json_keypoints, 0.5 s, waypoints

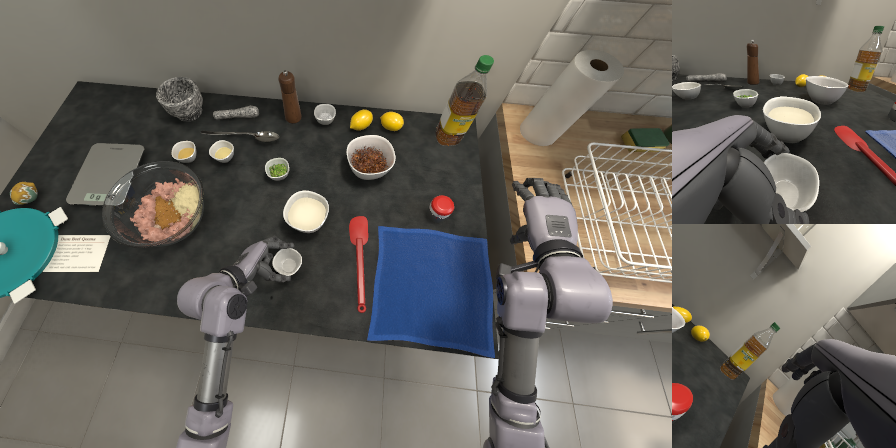R 530 -339 215, 53 -15 -84, 85 5 53, 96, tips 15 -12 123, 26 105 124, 5 106 125, -16 106 122, -40 102 103. L 411 158 46, 11 -63 -77, -98 -17 0, 65, tips 15 -10 124, 25 -93 128, 5 -87 125, -12 -43 55, -28 -40 51. Base. Head 7 66. Camera 219 7 758, 40 5 -91, 12 -99 0
{"right": {"points": [466.7, -321.0, 315.8, 480.8, -342.2, 184.9, 579.2, -336.4, 246.0], "thumb": [15.1, -12.1, 123.1], "index": [25.9, 105.4, 124.4], "middle": [5.0, 106.3, 125.3], "ring": [-16.1, 106.2, 121.7], "little": [-39.7, 102.0, 103.2]}, "left": {"points": [397.5, 234.0, 137.7, 369.2, 150.7, 45.7, 452.8, 165.5, 45.8], "thumb": [15.1, -10.4, 124.4], "index": [24.7, -93.4, 127.8], "middle": [5.0, -87.2, 125.3], "ring": [-11.8, -42.8, 55.4], "little": [-27.8, -40.3, 50.9]}, "base": [0.0, 0.0, 0.000], "head": [0.121, 1.151]}

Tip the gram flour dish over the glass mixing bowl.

{"right": {"points": [466.8, -320.9, 315.8, 480.9, -342.1, 184.9, 579.4, -336.2, 246.0], "thumb": [15.0, -12.0, 123.1]}, "left": {"points": [397.4, 233.8, 125.3, 376.3, 152.0, 33.1, 445.3, 164.2, 33.1], "thumb": [15.9, -26.3, 123.2], "index": [24.9, -92.5, 127.4], "middle": [5.0, -76.5, 123.5], "ring": [-11.7, -42.9, 55.3], "little": [-27.6, -40.4, 50.9]}}
